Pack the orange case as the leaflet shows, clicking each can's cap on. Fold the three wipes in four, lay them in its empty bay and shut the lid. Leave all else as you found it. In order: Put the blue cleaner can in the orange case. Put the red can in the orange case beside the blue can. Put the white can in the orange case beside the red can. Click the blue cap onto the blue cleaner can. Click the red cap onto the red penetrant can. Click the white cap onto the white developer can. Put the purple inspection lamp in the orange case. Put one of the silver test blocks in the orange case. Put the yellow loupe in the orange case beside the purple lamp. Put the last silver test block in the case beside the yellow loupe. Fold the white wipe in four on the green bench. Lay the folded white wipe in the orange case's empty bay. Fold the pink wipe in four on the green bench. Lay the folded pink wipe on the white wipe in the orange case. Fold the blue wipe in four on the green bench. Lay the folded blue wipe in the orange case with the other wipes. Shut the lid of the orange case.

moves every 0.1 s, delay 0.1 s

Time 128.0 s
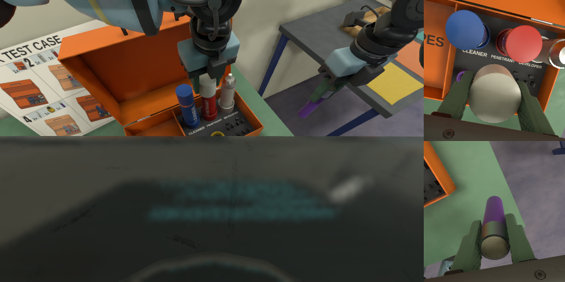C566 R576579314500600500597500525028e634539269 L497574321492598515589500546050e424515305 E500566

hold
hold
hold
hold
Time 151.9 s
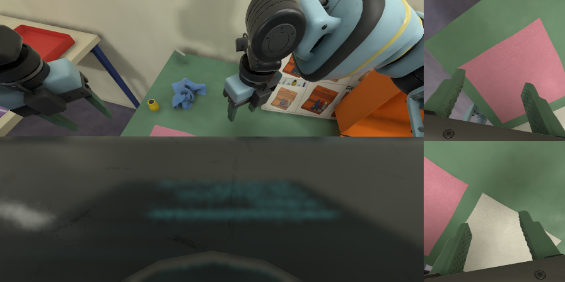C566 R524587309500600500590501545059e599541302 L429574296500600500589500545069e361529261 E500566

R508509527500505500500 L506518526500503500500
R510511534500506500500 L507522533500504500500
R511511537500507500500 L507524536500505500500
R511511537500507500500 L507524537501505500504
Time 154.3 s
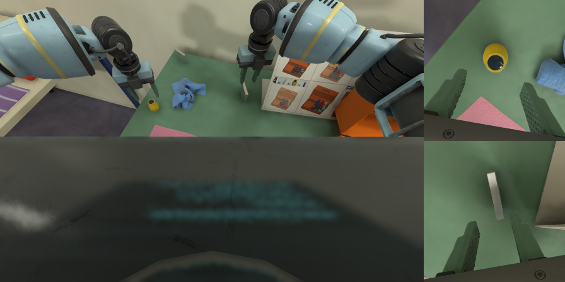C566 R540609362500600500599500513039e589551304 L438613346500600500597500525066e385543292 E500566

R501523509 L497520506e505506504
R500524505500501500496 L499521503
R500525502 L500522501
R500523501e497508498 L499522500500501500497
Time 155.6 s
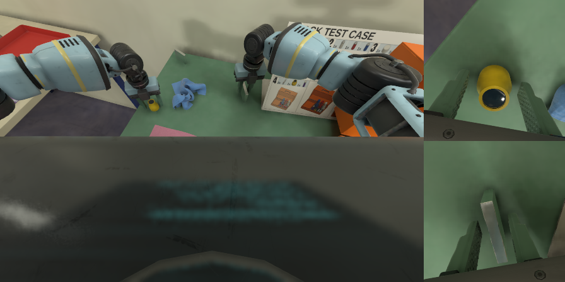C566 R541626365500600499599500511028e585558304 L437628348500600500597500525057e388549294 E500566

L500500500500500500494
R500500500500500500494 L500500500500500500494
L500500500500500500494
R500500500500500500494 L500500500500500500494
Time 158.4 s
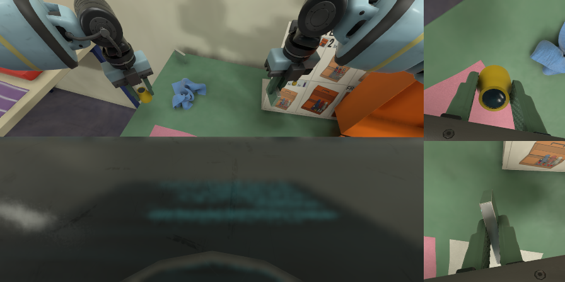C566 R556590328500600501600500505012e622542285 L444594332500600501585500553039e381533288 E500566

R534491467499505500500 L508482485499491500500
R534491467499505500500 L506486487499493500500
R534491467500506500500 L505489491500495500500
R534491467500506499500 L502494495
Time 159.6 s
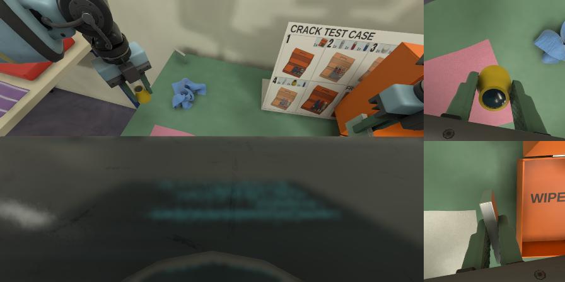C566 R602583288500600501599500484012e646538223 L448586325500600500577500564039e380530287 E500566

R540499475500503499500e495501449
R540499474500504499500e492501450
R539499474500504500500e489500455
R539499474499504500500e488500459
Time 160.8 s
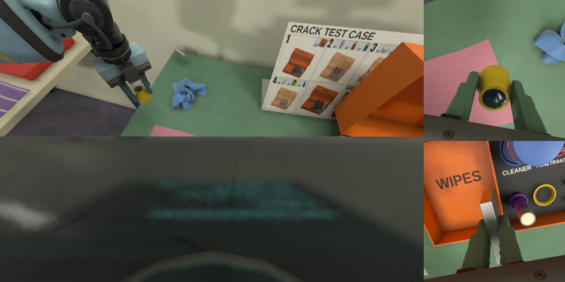C566 R651582254499600500595501470012e633538181 L448587325500600500577500564039e380530287 E500566

R539504479e496500494
R539505479e498500497
R540505479e499500499
R540505479e501500502
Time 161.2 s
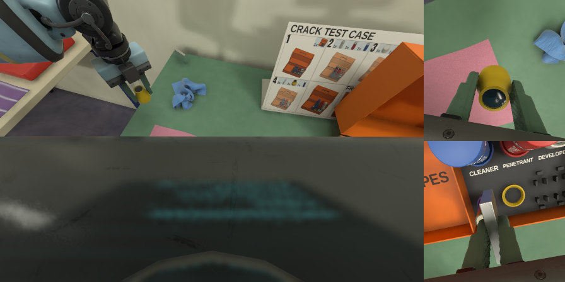C566 R670585242499600500595501469012e631539178 L448586325500600500577500564039e380530287 E500566

R539505479e503500504
R537507481e504501505
R535511484
R531517488
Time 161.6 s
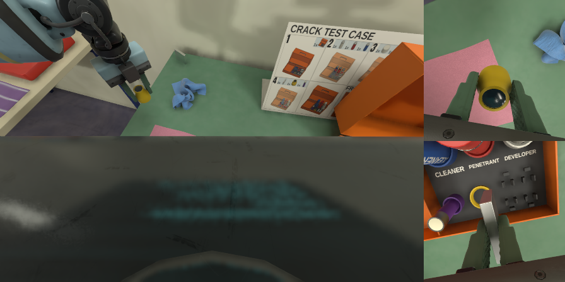C566 R686588233499600500595501469012e633539181 L448586325500600500577500564039e380530287 E500566

R527521491
R524524492500500500500
R522525493
R517525495
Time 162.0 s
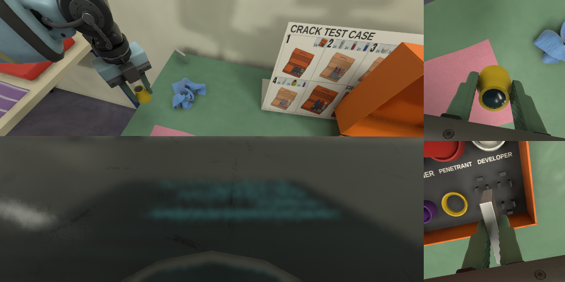C566 R697598228499600500595501469012e636541185 L448587325500600500577500564039e380530287 E500566

R511525498e504511508
R505526500 L500500500
R502525501
R500520500
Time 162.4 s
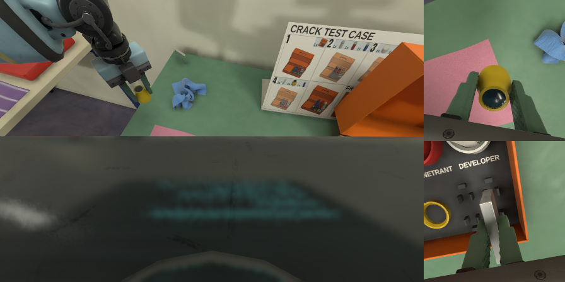C566 R701609227499600500595501469012e637545188 L448587325500600500577500564039e380530287 E500566

R500514500
R500507500
R500502501
hold
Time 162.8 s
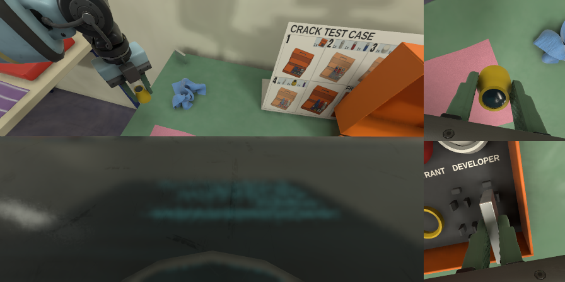C566 R702615227500600500595500469012e637546189 L448587325500600500577500564039e380530287 E500566

hold
R499501499
R498503498
R497505497500501500500
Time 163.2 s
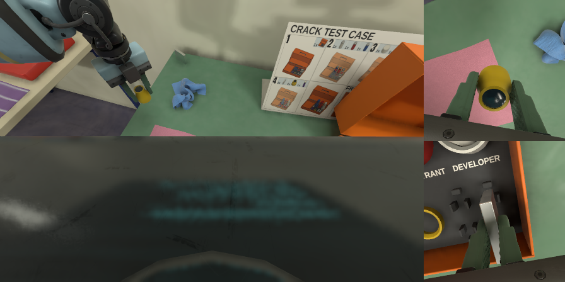C566 R701615226500600500595500469012e637546188 L448587325500600500577500564039e380530287 E500566

R497506497
R498507499501501499500
R499508500
R500508500500500500500
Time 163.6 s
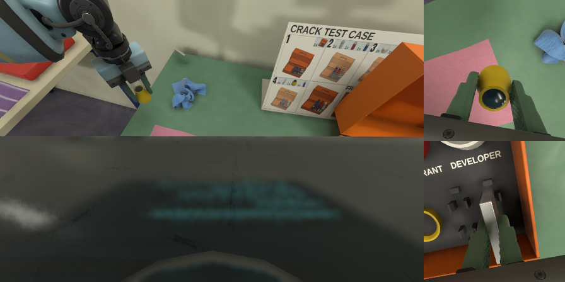C566 R700619226500600501595500468012e636548187 L448587325500600500577500564039e380530287 E500566

R500508500
R500508500
R500508500
R500506500
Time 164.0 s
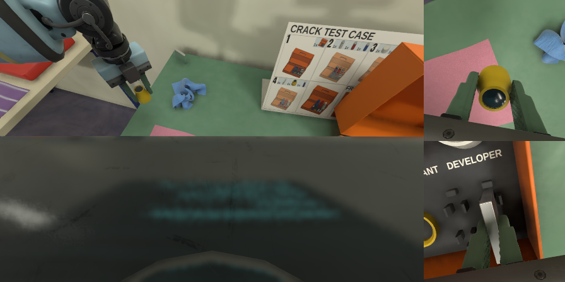C566 R700622226500600500595500468012e637549188 L448587325500600500577500564039e380530287 E500566

R500504501
R500502500
hold
R500500500
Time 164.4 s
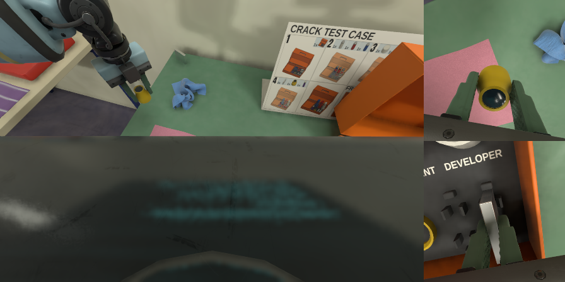C566 R700624226500600500595500468012e637549188 L448587325500600500577500564039e380530287 E500566

hold
hold
R500501500
R500503500
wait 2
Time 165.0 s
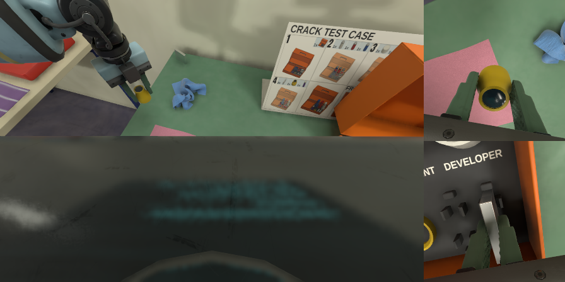C566 R700624226500600500595500468012e637549189 L448587325500600500577500564039e381530287 E500566

R500502499501500500510
R500502500501500500517
R500501500
hold
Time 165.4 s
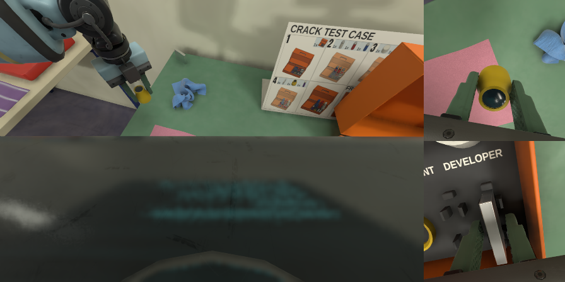C566 R700624226500600500595500468029e637549189 L448587325500600500577500564039e380530287 E500566

R499498500
R500499500
hold
hold
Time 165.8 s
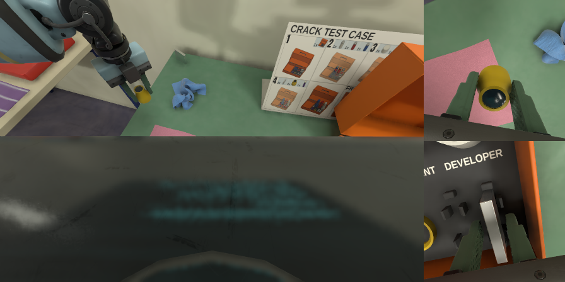C566 R700624226500600500595500468029e637549188 L448587325500600500577500564039e380530287 E500566

R500493500
R499486500
R499478499e499496496
R499472499499501500500
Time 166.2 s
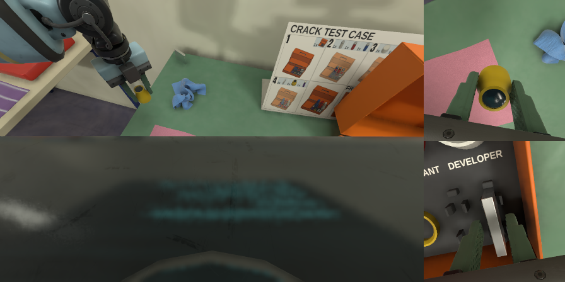C566 R700620226500600501595500468029e637548188 L448587325500600500577500564039e380530287 E500566

R498469499
R495468498499500500514
R489468495
R482468492500500500522
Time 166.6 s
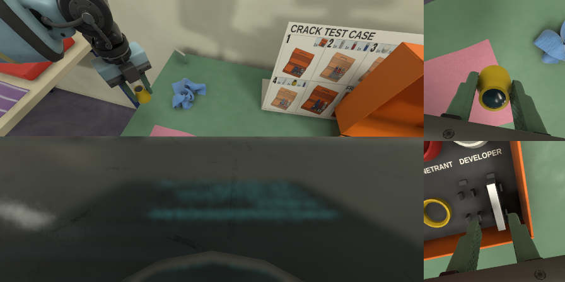C566 R698604225500600499595500468043e635543183 L448586325500600500577500564039e380530287 E500566

R476467490
R472467490500499501507
R469470492
R466473494500499500505e482495478
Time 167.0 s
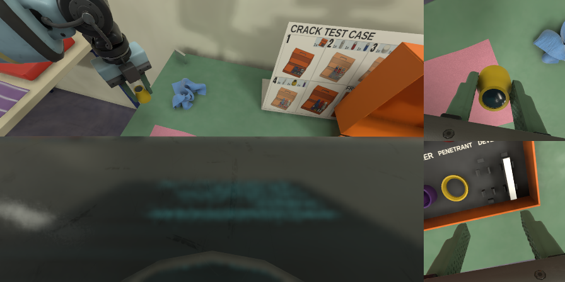C566 R686590221500600500595500469063e628538173 L448586325500600500577500564039e380530287 E500566

R463476496500500500500e482497479
R462479497e482496481
R468484498
R477489499
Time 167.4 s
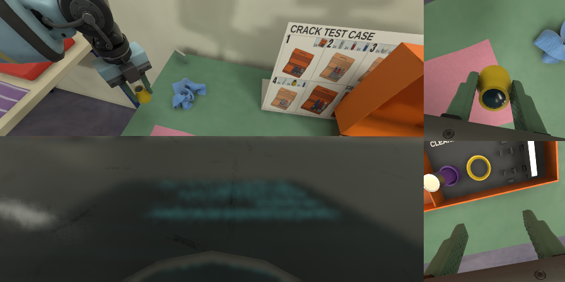C566 R671580221501600500595499469068e620536165 L448587325500600500577500564039e381530288 E500566

R488495499
R496499500500500501503
hold
hold
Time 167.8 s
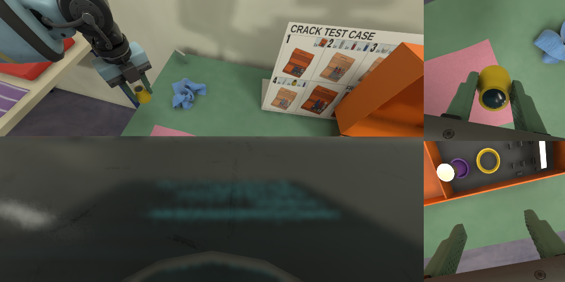C566 R668579220500600500595500469071e619536164 L448586325500600500577500564039e380530287 E500566

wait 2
B500500497
B500500489
B500500478
B500500467
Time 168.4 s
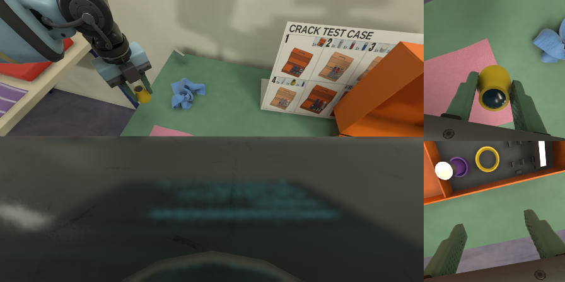C566 R668579220500600500595500469071e619536164 L448586325500600500577500564039e380530287 E500566

B500500456
B500500446
B500500438
B500500432
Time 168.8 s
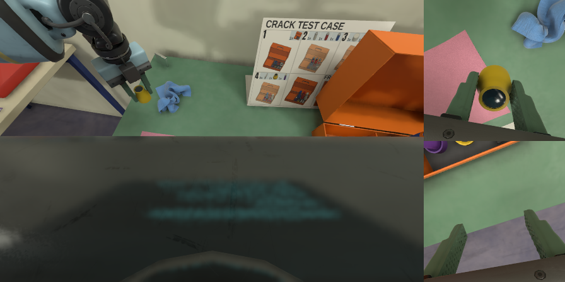C566 R668579220500600500595500469071e617536161 L448586325500600500577500564039e382530290 E500566

B500500427
B500500424
B500500422
B500500422
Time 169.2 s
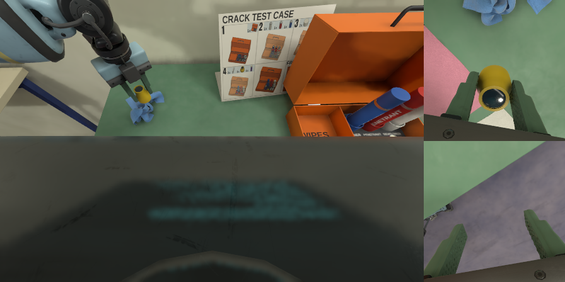C566 R668579220500600500595500469071e617536160 L448586325500600500577500564039e383530291 E500566

B500500423
B500500427
B500500433
B500500440
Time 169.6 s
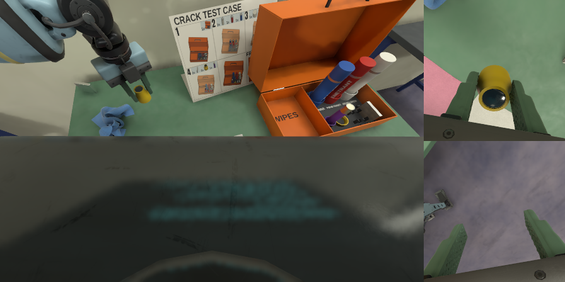C566 R668579220500600500595500469071e619536164 L448586325500600500577500564039e380530288 E500566

B500500448
B500500458
B500500469
B500500480
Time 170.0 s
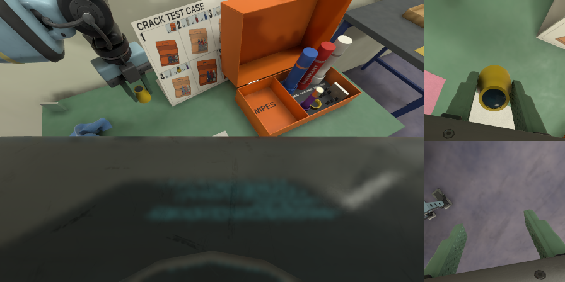C566 R668579221500600500595500469071e618536163 L448586325500600500577500564039e381530289 E500566

B500500491
B501497498
B504492501
B507486501
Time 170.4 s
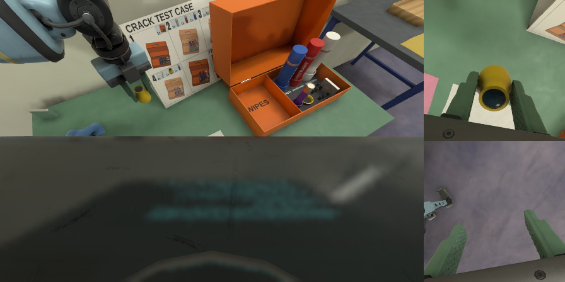C566 R668579220500600500595500469071e620536165 L448587325500600500577500564039e381530288 E500566

B509481500
B511476499
B514471499
B515468500
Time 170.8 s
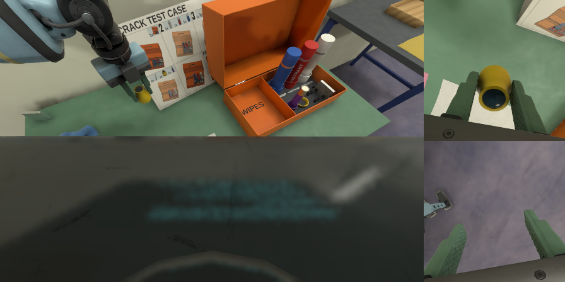C566 R668579221500600500595500469071e621536165 L448587325500600500577500564039e382530288 E500566

B516466500
B517464500
B517464500
B517465500
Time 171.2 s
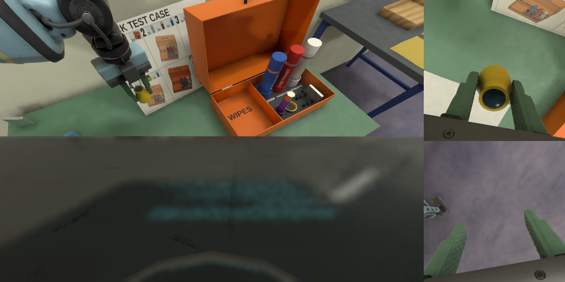C566 R668579220500600500595500469071e621536165 L448586325500600500577500564039e382530288 E500566

B516467499
B514470499
B512474500
B510478500
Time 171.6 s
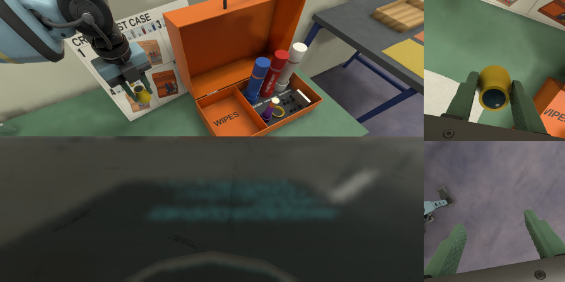C566 R668579220500600500595500469071e618536164 L448587325500600500577500564039e380530287 E500566

B508484500
B505489500
hold
B501499500
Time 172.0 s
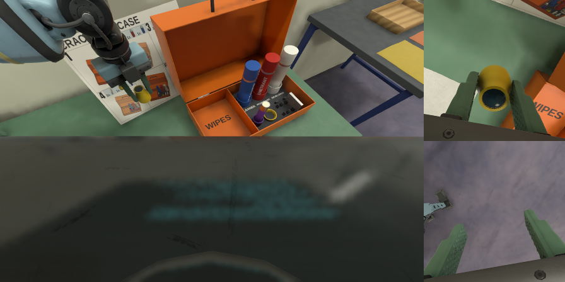C566 R668579220500600500595500469071e618535164 L448587325500600500577500564039e380530287 E500566

B501499500
B501498500
B501497500
B502496500
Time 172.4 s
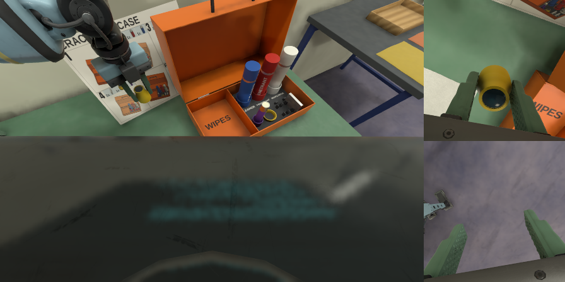C566 R668579220500600500595500469071e619536164 L448587325500600500577500564039e381530287 E500566

B502495500
B503494500
B503493500
B504493500
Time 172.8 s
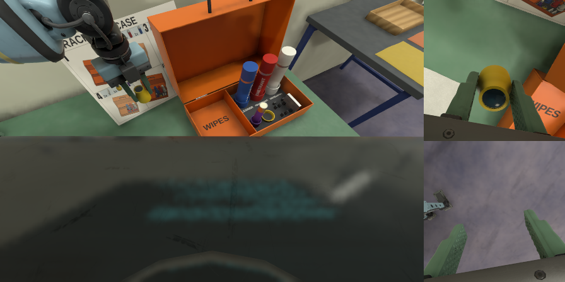C566 R668579220500600500595500469071e619536164 L448587325500600500577500564039e381530288 E500566

B504492500
B504492500
B504491500
B504491500
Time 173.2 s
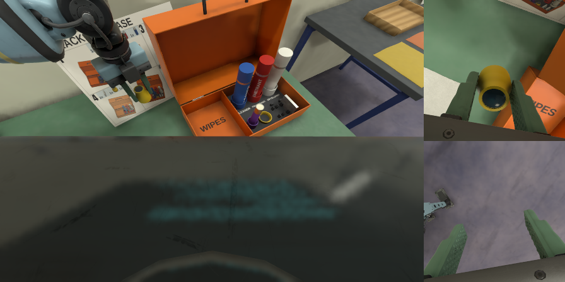C566 R668579220500600500595500469071e619536164 L448587325500600500577500564039e381530288 E500566

B504491500
B504490500
B505490500
B505490500
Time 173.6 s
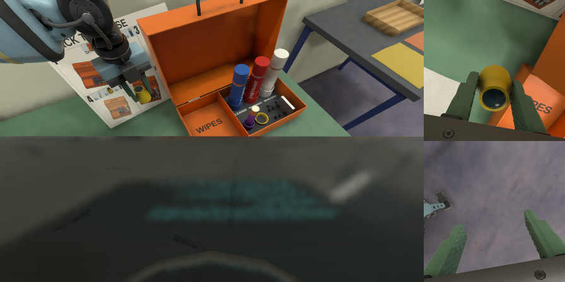C566 R668579220500600500595500469071e619536164 L448587325500600500577500564039e381530288 E500566

B505491500
B504491500
B504491500
B504491500
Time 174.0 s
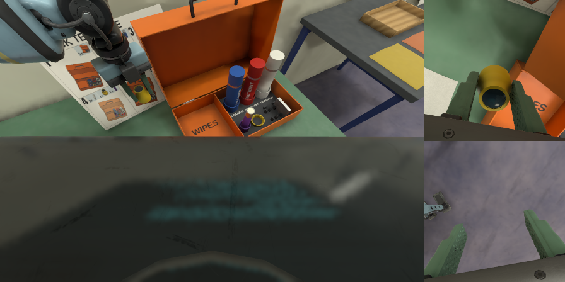C566 R668579220500600500595500469071e619536164 L448587325500600500577500564039e380530287 E500566

B504491500
B504492500
B504493500
B503494499
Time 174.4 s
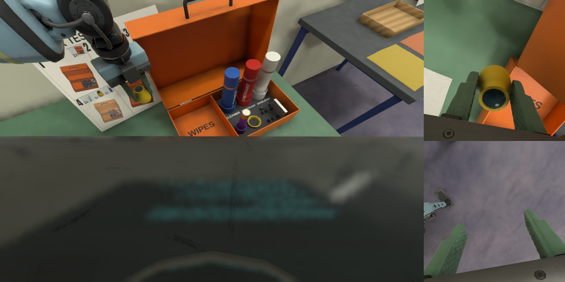C566 R668579220500600500595500469071e619536164 L448586325500600500577500564039e381530288 E500566

B502494499
B502495500
B502495501
B502496500
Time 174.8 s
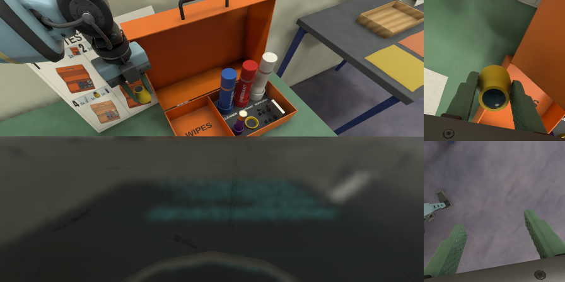C566 R668579221500600500595500469071e619536164 L448586325500600500577500564039e380530288 E500566

hold
B501499500
hold
hold
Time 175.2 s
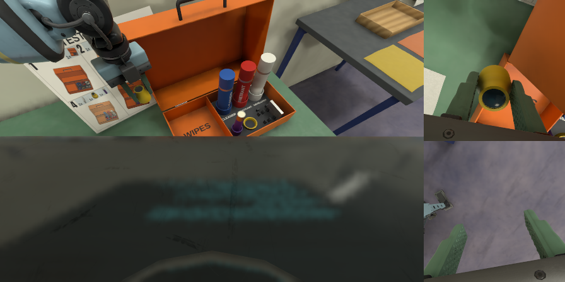C566 R668579221500600500595500469071e619536164 L448586325500600500577500564039e380530287 E500566

hold
B500499500
B501498500
hold
B501498500
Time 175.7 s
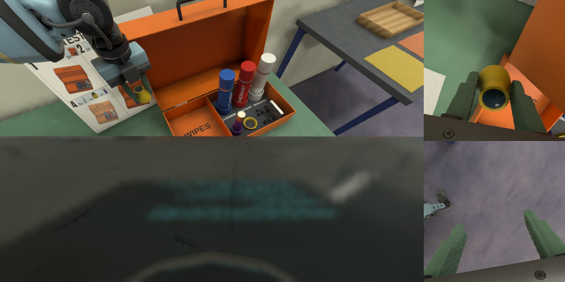C566 R668579220500600500595500469071e619536164 L448586325500600500577500564039e380530288 E500566

B501498500
B501498500
B501497500
B501497500
